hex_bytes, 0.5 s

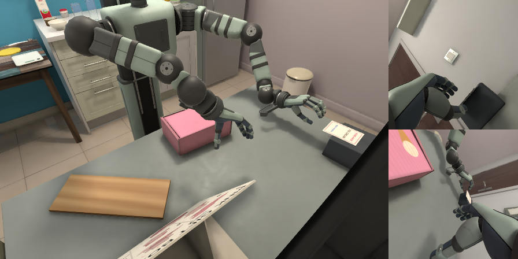R 96 437 461, 16 95 -27, 89 -2 46, 81, tips 12 -10 103, 18 89 104, 3 89 106, -11 90 102. L 403 475 602, 59 47 -65, -31 88 35, 33, tips 13 -17 104, 18 -63 105, 4 -63 105, -11 -64 102. Base. Camera 1379, -2 65 76, 100 3 0

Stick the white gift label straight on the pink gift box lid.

8008008008008008000008008008008008008008008008008008008008007D786D800800800A097FD7D07FF80182980080080F7FF801846801800800800
